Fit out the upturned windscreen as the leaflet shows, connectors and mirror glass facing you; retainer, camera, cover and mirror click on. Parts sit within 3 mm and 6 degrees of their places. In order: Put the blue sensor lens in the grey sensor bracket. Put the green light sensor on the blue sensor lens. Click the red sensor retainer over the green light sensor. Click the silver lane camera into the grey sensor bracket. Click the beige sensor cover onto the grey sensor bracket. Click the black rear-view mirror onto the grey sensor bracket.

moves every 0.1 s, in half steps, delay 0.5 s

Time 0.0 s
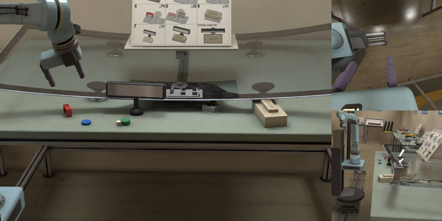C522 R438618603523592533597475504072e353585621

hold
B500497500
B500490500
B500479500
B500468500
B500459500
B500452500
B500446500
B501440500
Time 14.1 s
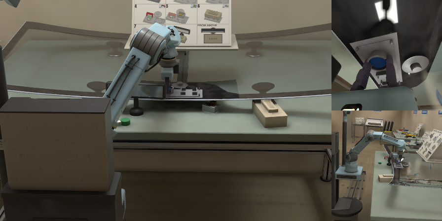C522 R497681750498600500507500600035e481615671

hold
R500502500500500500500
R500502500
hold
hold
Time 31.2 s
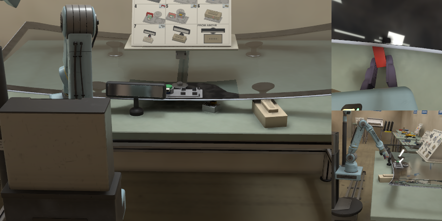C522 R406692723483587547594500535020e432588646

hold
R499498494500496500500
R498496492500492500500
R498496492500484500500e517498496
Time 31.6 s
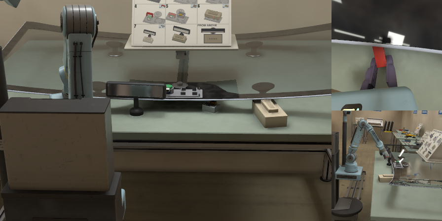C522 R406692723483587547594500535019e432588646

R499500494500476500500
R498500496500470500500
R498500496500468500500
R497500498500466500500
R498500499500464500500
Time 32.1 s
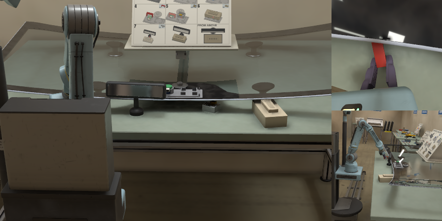C522 R405692722481587546592500539019e433588645

R498500499500464500500e544512516
R498500496500464500500
R497500498498466499500
R499500497498466499500
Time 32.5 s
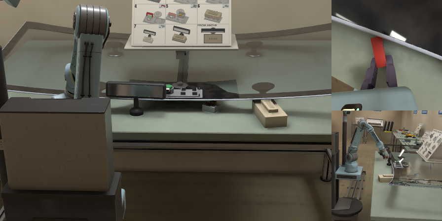C522 R405692721471587541581500559019e441589647

R499502497500464500500
R499502497500464500500
R499500497500466500500
R499500497498466499500e538524522
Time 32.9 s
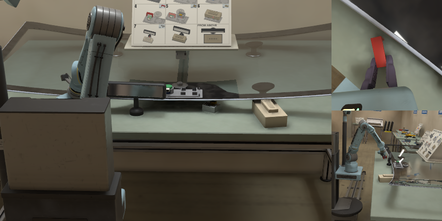C522 R404692721461587531562499578019e451591650

R501502498498466499500
R499502497500468500500
R499500494500472500500
R500502493500478500500
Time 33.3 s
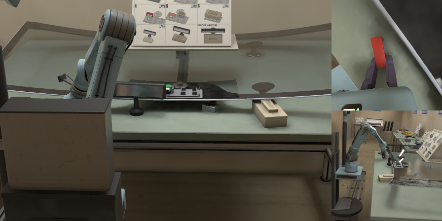C522 R404692720455587521542500591019e459595655

R500502493500484500500
R501502491500490500500
R502502494
R500502496
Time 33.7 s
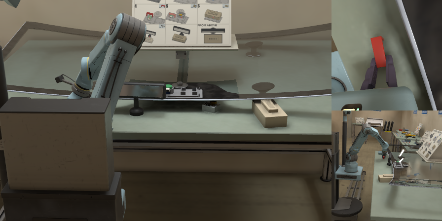C522 R404692719451587508514499599019e467600659

R498502499498500499500
R500502500
hold
R500502500501500498510
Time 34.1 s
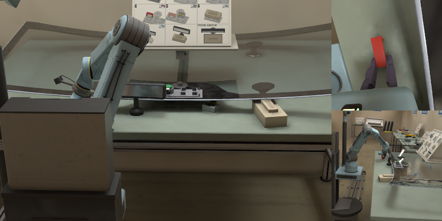C522 R404692718450586502504499600019e469602661

hold
hold
R500500500500500500500
hold
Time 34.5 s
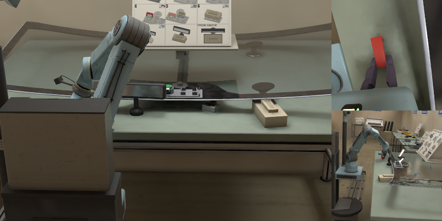C522 R404692717450586501504500600019e469602661

hold
R501488503
R500476504500502500500
R499464502500510500500
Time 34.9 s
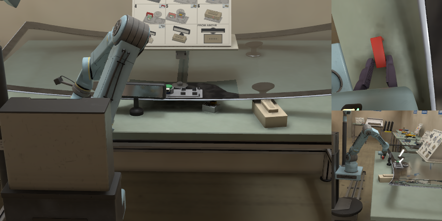C522 R404692717450587502503500600029e469602661

R500460500500516500500e484478466
R501472498500512500500e502492478
Re523510498
Re532518509
Re533520512
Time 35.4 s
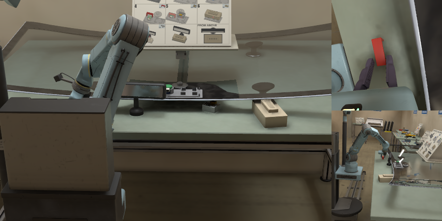C522 R404689718450587502505500600029e469601660

R500498500500504500538e526514504
R500494500501518498500e500494486
R501492498501532498500
R499492497500536500500
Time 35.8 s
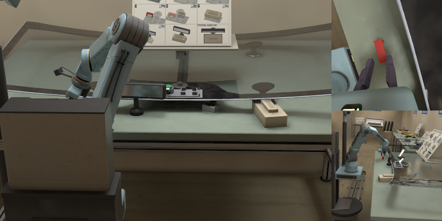C522 R404684718450587506512500599029e469599655

R501494498498536499500
R502496497498536499500
R502496497500536500500
R502498497501536498500
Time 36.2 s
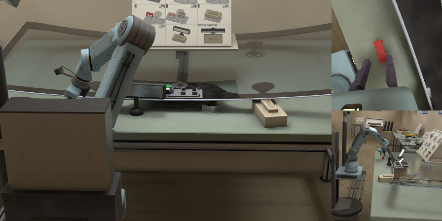C522 R404683718452587511521500598043e473601655

R502496497501536498500
R502496497500536500500
R502498497500536500500
R502498497498536499500
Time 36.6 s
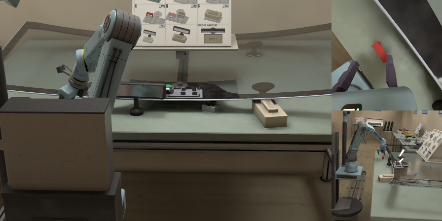C522 R405682717457587522547501588067e464594647

R502496497498536499500
R502496497500536500500
R503498495500536500500
R503498495498536499500
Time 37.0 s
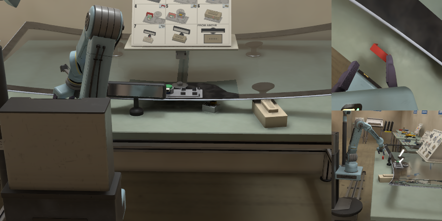C522 R405681717466588534570500571067e451589640

R502496497500532500500
R501498498500522500500
R503500499501510498500
R503500499500506500500
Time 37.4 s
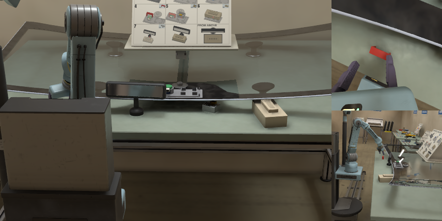C522 R406681716475588540585500552067e437586633

R501498498500504500500
R500498500500504500500
R501498498500506500500
R501500498498506499500
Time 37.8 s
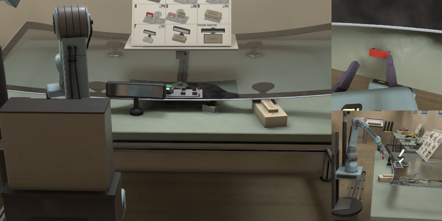C522 R406680715485589544595500531067e430585630

R501502498498506499500e487500499
R500504500500506500500e481502497
R500504500500508500500
R500504500498508499500
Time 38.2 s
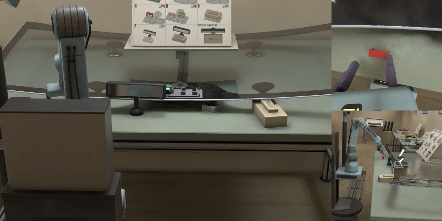C522 R407680715487588545596500527067e429585629

R500502500498508499500
R499500497500510500500
R500498496500520500500
R500498496500528500500
